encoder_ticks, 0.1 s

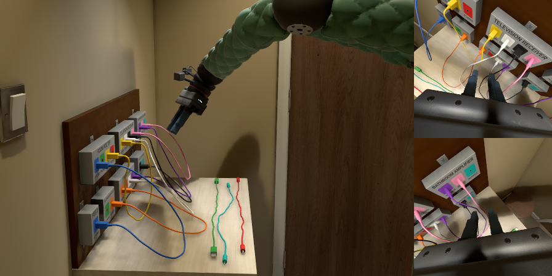R joints 113 42 -125 102 -117 67 -84, 910 -292 1058, 54 -27 -80, -45 -89 0, 23. L joints 104 13 -113 89 67 -79 107, 910 -53 1058, 55 26 -80, 43 -90 0, 23. Torso joints 717. Base. Camera 759 1258 1300, 4 -98 -20, -100 -4 0
3329,2524,630,3206,712,2805,1088,23,3234,2200,766,3065,2805,1155,3261,23,717,0,0,2048

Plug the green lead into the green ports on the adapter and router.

3327,2510,629,3217,723,2873,1189,23,3236,2214,761,3085,2825,1092,3355,23,716,0,0,2048
